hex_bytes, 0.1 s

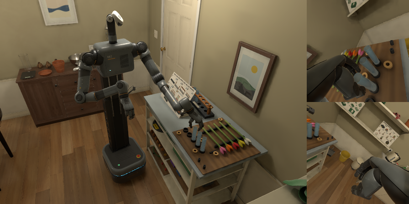R -161 892 1141, -1 100 1, 41 1 -91, 25, tips 17 26 123, 25 67 125, 6 68 125, -13 40 67. L 325 1040 1179, -1 100 0, -92 -1 39, 42, tips 17 -18 123, 26 -76 125, 6 -77 125, -13 -40 67. Base. Camera 1186, 0 56 83, 100 0 0

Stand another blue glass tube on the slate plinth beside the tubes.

800800800800800800BCE800800800800800800800800800800800800800800800800800800AE48007C08007F384D80080084D800800800800800800800
